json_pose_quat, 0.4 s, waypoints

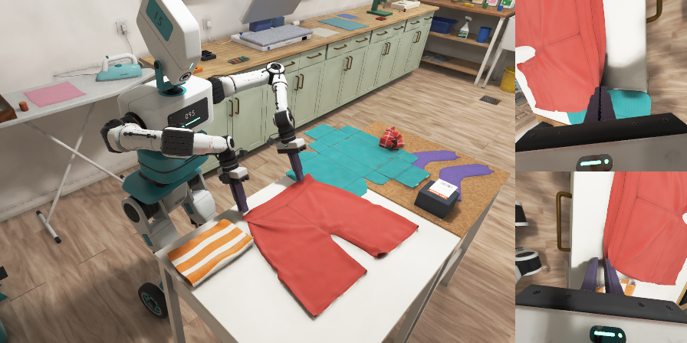R 402 -11 180, 40 -7 -91, 89 -18 41, 15. L 486 280 192, 47 -8 -88, -86 19 -48, 2. Base. Camera 1011 -835 1099, -45 67 -59, 82 57 3
{"right": {"position": [0.402, -0.011, 0.180], "rotation": [0.158, 0.757, 0.619, 0.135], "gripper": 0.015}, "left": {"position": [0.486, 0.280, 0.192], "rotation": [0.162, -0.608, 0.755, -0.184], "gripper": 0.002}, "base": [0.000, 0.000, 0.000]}

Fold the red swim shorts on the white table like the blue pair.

{"right": {"position": [0.382, -0.018, 0.198], "rotation": [0.122, 0.794, 0.586, 0.108], "gripper": 0.042}, "left": {"position": [0.485, 0.277, 0.205], "rotation": [0.193, -0.550, 0.790, -0.187], "gripper": 0.003}}
